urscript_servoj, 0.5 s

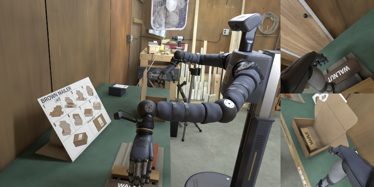R joints 71 63 -66 121 74 -71 22, 479 -208 174, -8 -6 -99, 82 56 -10, 96, tips 15 -12 123, 21 106 124, 4 106 125, -13 107 121, -28 104 102. L joints 52 59 -34 50 26 -84 75, 516 727 93, 0 0 -100, 6 -100 0, 68, tips 15 -6 124, 21 -89 126, 4 -89 126, -13 -88 122, -27 -89 109. Torso joints 692. Base. Camera 417 1315 579, 16 -94 -31, -98 -19 6
servoj([1.2366, 1.0935, -1.1554, 2.1088, 1.2974, -1.2415, 0.3914]) # right
rq_move(0) # right
set_thumb([0.015, -0.012, 0.123]) # right
set_index([0.021, 0.106, 0.124]) # right
set_middle([0.004, 0.106, 0.125]) # right
set_ring([-0.013, 0.107, 0.121]) # right
set_little([-0.028, 0.104, 0.102]) # right
servoj([0.9084, 1.0332, -0.5997, 0.8742, 0.4597, -1.4619, 1.3014]) # left
rq_move(75) # left
set_thumb([0.015, -0.006, 0.124]) # left
set_index([0.021, -0.089, 0.126]) # left
set_middle([0.004, -0.089, 0.126]) # left
set_ring([-0.013, -0.088, 0.122]) # left
set_little([-0.027, -0.089, 0.109]) # left
set_torso([0.692])
set_base([0.000, 0.000, 0.0000])

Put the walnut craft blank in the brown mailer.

set_thumb([0.015, -0.013, 0.123]) # right
set_index([0.021, 0.106, 0.125]) # right
set_little([-0.029, 0.105, 0.102]) # right
servoj([0.8509, 0.9832, -0.6001, 0.8026, 0.4423, -1.3676, 1.3389]) # left
rq_move(78) # left
set_index([0.021, -0.088, 0.126]) # left
set_middle([0.004, -0.087, 0.126]) # left
set_little([-0.027, -0.091, 0.109]) # left
set_base([0.000, 0.000, 0.0001])
